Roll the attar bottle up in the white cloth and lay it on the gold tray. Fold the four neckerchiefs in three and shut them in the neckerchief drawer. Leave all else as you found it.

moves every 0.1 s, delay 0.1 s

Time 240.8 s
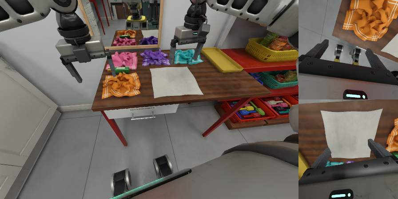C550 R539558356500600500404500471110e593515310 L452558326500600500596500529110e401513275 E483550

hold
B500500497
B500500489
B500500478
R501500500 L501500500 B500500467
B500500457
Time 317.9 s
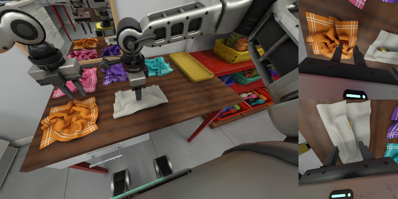C550 R487575323497599510469490594059e560509321 L432570314500600500595500531031e385519260 E483550

R507502486495500498516
R510503481494500498500
R510504481494500498503
R507504485496500499500
R503505491498500499500
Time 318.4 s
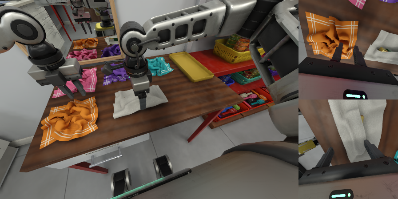C550 R491577314500600501469499595089e562510321 L432570314500600500595500531031e385519260 E483550

R501507496
R501509498499500500500
R501510499
R501510499e499500500
R500509499e497499500
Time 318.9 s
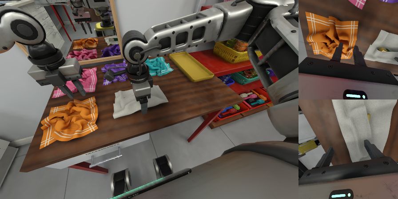C550 R492581313500600500469500595089e562511322 L432570314500600500595500531031e385519260 E483550

R500507500e499503501
R500504500
hold
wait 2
R500501500
R500502500
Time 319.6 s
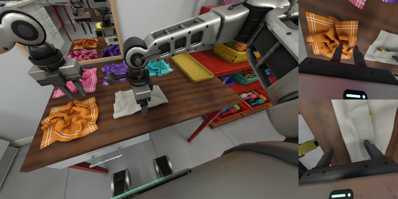C550 R492584313500600500469500595089e561513322 L432570314500600500595500531031e385519260 E483550

R499502501
R499501502
R499501504
R498501506
R498501507
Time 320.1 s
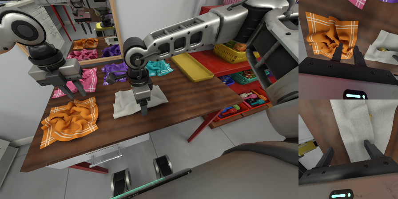C550 R491584314500600500469500595089e561513322 L432570314500600500595500531031e385519260 E483550

R498501508
R497501508
R497501507
R498501506
R499501505
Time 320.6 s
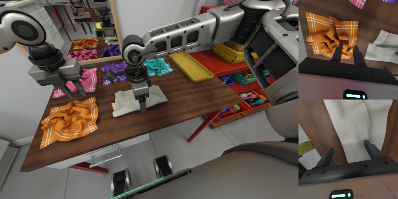C550 R490584318500600500469500595089e560513322 L432570314500600500595500531031e385519260 E483550

R499500504
hold
hold
hold
R500502500
R500504500
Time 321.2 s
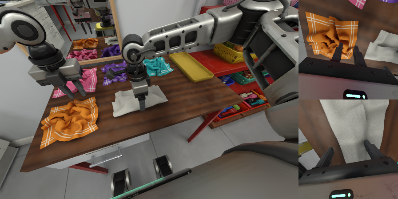C550 R489584319500600500469500595089e560514323 L432570314500600500595500531031e385519260 E483550

R500505500
R500505499
R500505498
R501505497
R501504498
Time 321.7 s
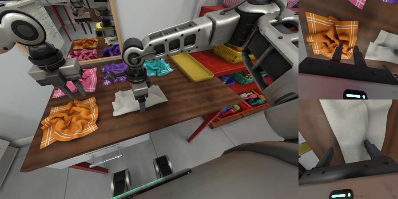C550 R489587319500600500469500595089e560515323 L432570314500600500595500531031e385519260 E483550

R501503498
hold
hold
R500501500
hold
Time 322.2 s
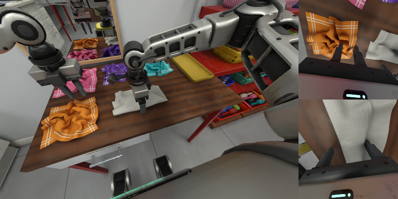C550 R490588318500600500469500595090e560515323 L432570314500600500595500531031e385519260 E483550

hold
hold
R500500500500500500495
hold
hold
hold
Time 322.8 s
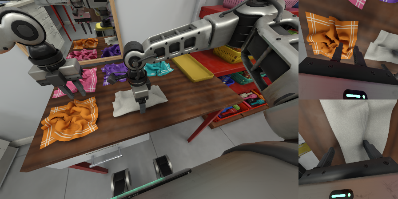C550 R490588318500600500469500595085e560516323 L432570314500600500595500531031e385519260 E483550

R500500500500500500495
hold
R500500500500500500497
hold
R500500500500500500495
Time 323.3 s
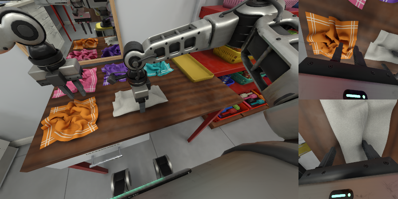C550 R490588318500600500469500595077e560516323 L432570314500600500595500531031e385519260 E483550

hold
hold
hold
R500500500500500500495
hold
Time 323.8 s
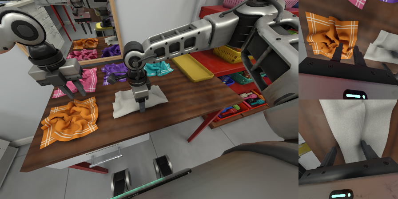C550 R490588318500600500469500595067e560516323 L432570314500600500595500531031e385519260 E483550

R500500500500500500497
hold
R500500500500500500495
hold
hold
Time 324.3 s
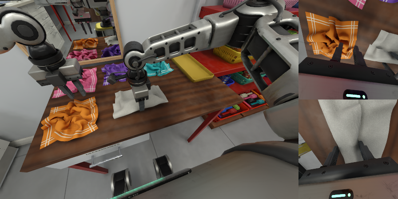C550 R490588318500600500469500595059e560516323 L432570314500600500595500531031e385519260 E483550

hold
R500500500500500500495
hold
R500500500500500500495
hold
hold
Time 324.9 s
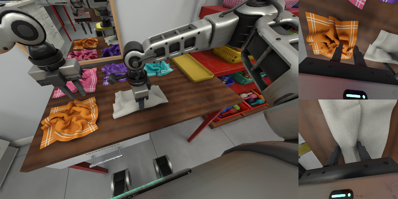C550 R490588318500600500469500595049e560516323 L432570314500600500595500531031e385519260 E483550

hold
R500500500500500500495
hold
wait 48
R500500500500500500495
hold
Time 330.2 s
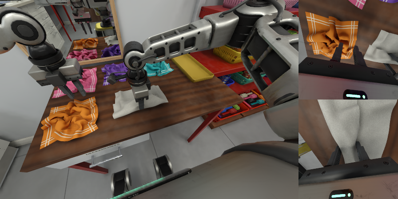C550 R490588318500600500469500595044e560516323 L432570314500600500595500531031e385519260 E483550

R500500500500500500497
hold
hold
hold
R500500500500500500495
hold
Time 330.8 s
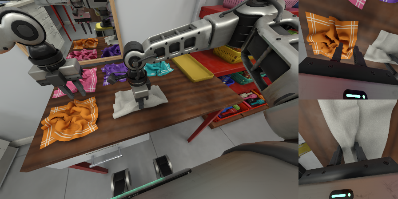C550 R490588318500600500469500595034e560516323 L432570314500600500595500531031e385519260 E483550

hold
hold
R500500500500500500495
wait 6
R501485506500504500500
R502470512500509500500
R503463514500513500500
R505466512500514500500
R506471510500515501500
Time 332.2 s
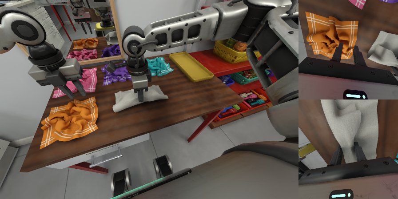C550 R491576322500600500482500598034e563510321 L432570314500600500595500531031e385519260 E483550

R507477507500515501500e510487495
R507481506499515502500e511490495
R508482506498516503500e513493495
R508484506498516504500e515495495
R508485505498517504500
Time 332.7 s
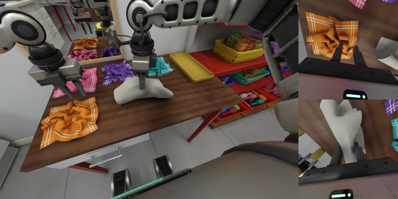C550 R495565326496600498511502599034e569505319 L432570314500600500595500531031e385519260 E483550

R508486504497517504500
R509487504496516505500
R509489504496516506500
R508490504496516506500
R507491503496515505500
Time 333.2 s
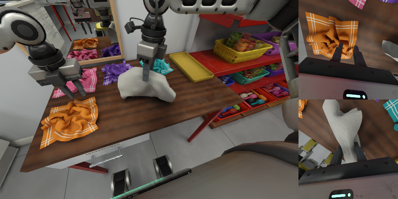C550 R499559328487599495537509592034e577505316 L432570314500600500595500531031e385519260 E483550

R507492503495514505500
R507492502494514506500
R508493502494515507500
R508494501493515508500
R508494501492514509500
